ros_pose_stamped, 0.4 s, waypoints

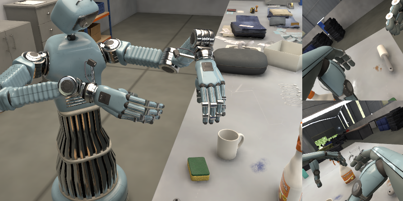R 652 87 296, -16 91 -39, 98 19 5, 108, tips 16 23 126, 25 155 127, 7 155 127, -11 156 122, -28 156 103. L 746 248 271, 0 0 -100, -91 42 0, 108, tips 16 -23 126, 25 -155 127, 6 -155 127, -11 -156 122, -28 -156 103. Camera 1383 -275 735, -78 41 -47, 47 88 -2
right_pose: {position: {x: 0.6525, y: 0.0867, z: 0.2961}, orientation: {x: -0.521, y: -0.652, z: -0.366, w: 0.412}}
right_gripper: {position: 0.1080}
right_thumb: {thumb_x: 0.0161, thumb_y: 0.0228, thumb_z: 0.1263}
right_index: {index_x: 0.0249, index_y: 0.1552, index_z: 0.1273}
right_middle: {middle_x: 0.0065, middle_y: 0.1551, middle_z: 0.1273}
right_ring: {ring_x: -0.0114, ring_y: 0.1558, ring_z: 0.1225}
right_little: {little_x: -0.0280, little_y: 0.1559, little_z: 0.1030}
left_pose: {position: {x: 0.7458, y: 0.2479, z: 0.2715}, orientation: {x: 0.537, y: -0.844, z: -0.002, w: 0.000}}
left_gripper: {position: 0.1080}
left_thumb: {thumb_x: 0.0161, thumb_y: -0.0229, thumb_z: 0.1264}
left_index: {index_x: 0.0249, index_y: -0.1552, index_z: 0.1273}
left_middle: {middle_x: 0.0065, middle_y: -0.1551, middle_z: 0.1273}
left_ring: {ring_x: -0.0114, ring_y: -0.1558, ring_z: 0.1224}
left_little: {little_x: -0.0280, little_y: -0.1557, little_z: 0.1031}

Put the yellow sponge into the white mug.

right_pose: {position: {x: 0.6542, y: 0.0873, z: 0.1903}, orientation: {x: -0.522, y: -0.649, z: -0.365, w: 0.415}}
left_pose: {position: {x: 0.7475, y: 0.2472, z: 0.1643}, orientation: {x: 0.537, y: -0.844, z: -0.003, w: 0.006}}
